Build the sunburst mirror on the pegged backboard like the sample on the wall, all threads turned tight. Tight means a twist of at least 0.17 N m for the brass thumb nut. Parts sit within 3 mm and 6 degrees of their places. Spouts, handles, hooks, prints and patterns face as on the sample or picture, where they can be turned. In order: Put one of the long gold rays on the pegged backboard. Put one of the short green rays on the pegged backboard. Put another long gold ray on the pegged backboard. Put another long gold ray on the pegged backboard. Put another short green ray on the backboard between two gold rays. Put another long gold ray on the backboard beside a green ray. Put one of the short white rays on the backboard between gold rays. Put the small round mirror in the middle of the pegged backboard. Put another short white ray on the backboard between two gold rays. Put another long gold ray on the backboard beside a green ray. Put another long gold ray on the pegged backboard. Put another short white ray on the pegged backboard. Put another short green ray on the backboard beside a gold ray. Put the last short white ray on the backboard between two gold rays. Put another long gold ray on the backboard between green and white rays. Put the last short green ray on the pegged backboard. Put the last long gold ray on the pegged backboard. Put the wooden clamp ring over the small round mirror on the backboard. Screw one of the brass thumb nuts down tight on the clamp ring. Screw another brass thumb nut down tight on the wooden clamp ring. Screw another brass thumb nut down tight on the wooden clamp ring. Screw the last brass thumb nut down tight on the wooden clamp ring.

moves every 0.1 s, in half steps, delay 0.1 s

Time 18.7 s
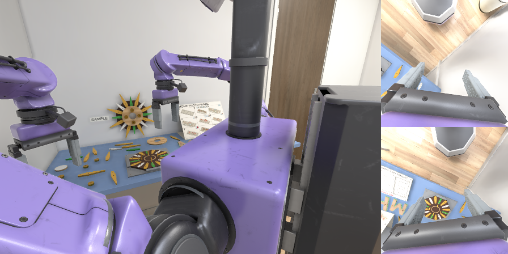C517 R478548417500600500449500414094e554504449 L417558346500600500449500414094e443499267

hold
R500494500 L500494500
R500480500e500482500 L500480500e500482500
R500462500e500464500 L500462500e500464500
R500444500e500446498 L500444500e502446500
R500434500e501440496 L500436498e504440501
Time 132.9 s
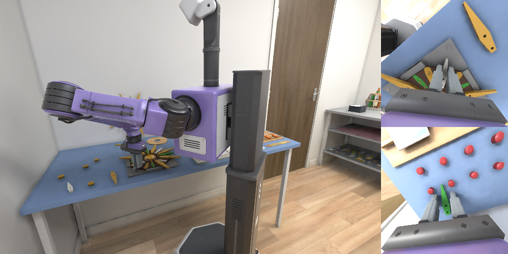C517 R605613624500600500402500478017e594558541 L434609446500600501407499538015e416517372

hold
R498490500
R498474500
R500458500
R500448500
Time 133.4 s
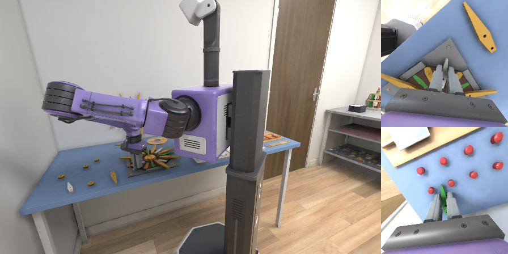C517 R605611624500600500402500478016e595557541 L434609446500600501407499538015e416517372

R500454498
R498470500
R498486500
hold
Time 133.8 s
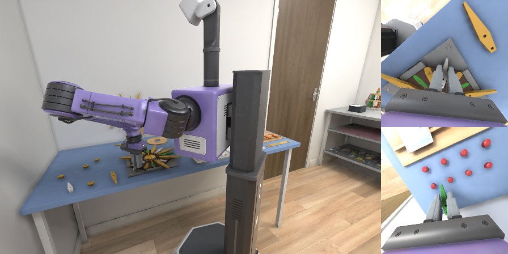C517 R605605624500600500402500478016e596555541 L434609446500600501407499538015e416517372

hold
R498482498 L500504500498500500510
R494462492e505500497 L500500500498500500506
R474436471500498500500e517510479 L500486500
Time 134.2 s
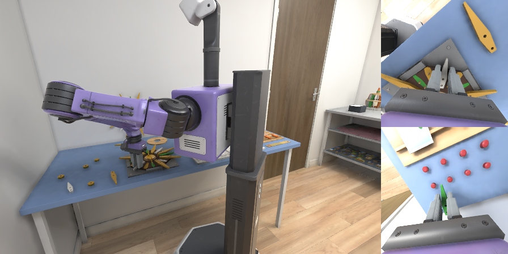C517 R605602624500600500402500478016e596555540 L434609446500600500407500538021e416517373

R455422447 L497464497500498500500
R437414424498496500500 L480446487500488500500
R428410412 L458440476500474500500e516480446
R423410406498496500500e559460442 L430454463500462500500
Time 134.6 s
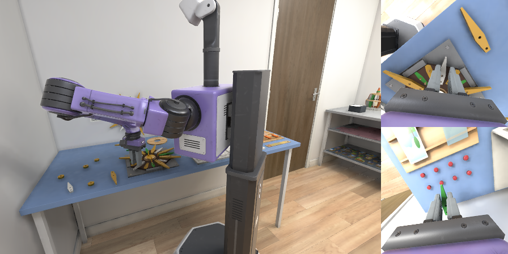C517 R597589614500600501403500477016e602557533 L431603444500600500405500533021e417513369

R422410404e555446447 L412474455500454500506
R420410404 L399492448500452500500
R417410405496498501500 L398498446500450500500
R410418408496496501500 L396500443500450500500
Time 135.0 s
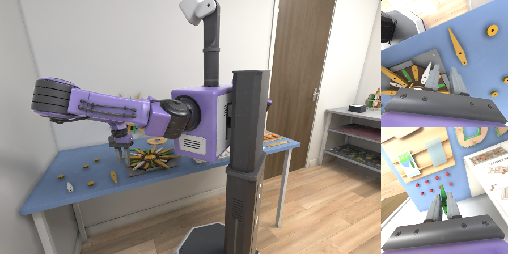C517 R584575599501600501403501475016e610548524 L416599437500600500400500507027e420515358

R401430412 L396500445500450500500
R385450418498496502500e510448492 L396500445500450500500e512514466
R373468426e498460510 L396500445500450500500e510512474
R363486434e487472528 L396500445498450502500e507514479
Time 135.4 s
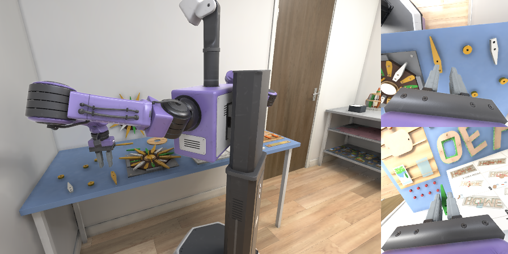C517 R567565586501600501404501473016e613538522 L400599428501600501402501479027e422516352

R360496439498498502500 L396500445498450502500
R357500443 L396500445498450502500
R357502443498496502500 L396502445500450502500
R357502443 L400508446500450500500
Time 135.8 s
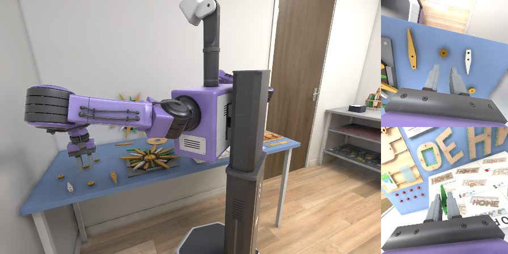C517 R544564577501600500404501472016e609534529 L383599419500600500412500453027e423518351

R357500443500496502500 L406516452500452500500
R357500443 L434528466500464500500
R357500443500498502500 L461536481500478502500
R360504439500498502500 L487532493
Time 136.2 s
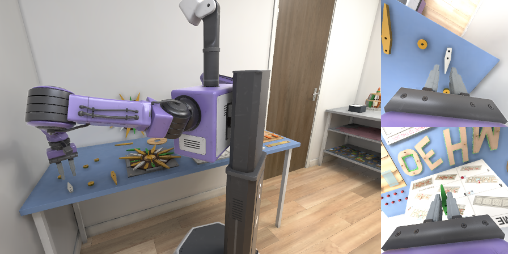C517 R522564568501600501404501471016e598531542 L370603413501600500425501434027e421519353

R363506434498496502500 L496520499
R377512418
R391520401
R412530383500498502500
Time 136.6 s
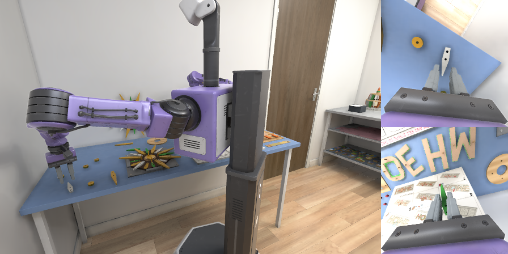C517 R501566556501600500405501469016e582531554 L370606413500600500426500433027e421519354

R429536371
R439540365500496502500
R443540364
R443542364
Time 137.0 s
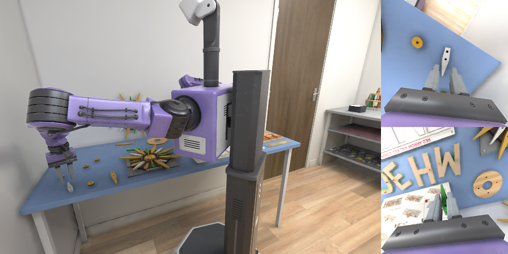C517 R490572535500600500405500468016e569533560 L370606413500600500425500433027e421519354

R443542364500498500500
R443542364500496500500e363518516
R444542362e351524505
R444542362498496502500e350526492
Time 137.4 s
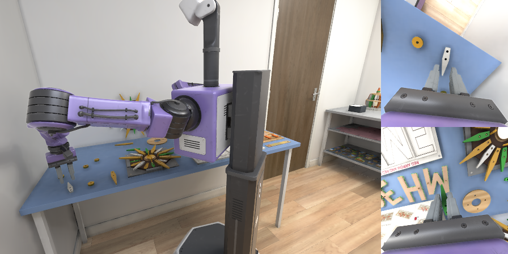C517 R481579514501600501406501466016e547535563 L370606413500600500425500433027e421520354

R444542362e345520477 Le501502496
R444542362498498502500e346496465
R444542362498498502500e347476450
R443540364e354452438
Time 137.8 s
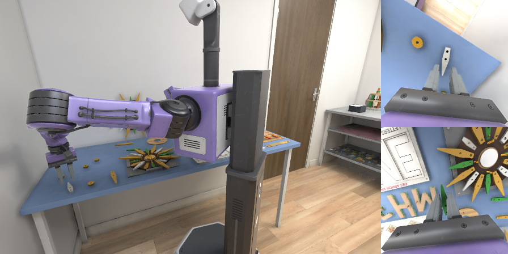C517 R472585492500600500406501465016e522536558 L370606413500600500425500433027e421520353

R443540364500496502500e358444422
R445542366e366434405
R445542364e375432391
R443542366498498502500e387432375
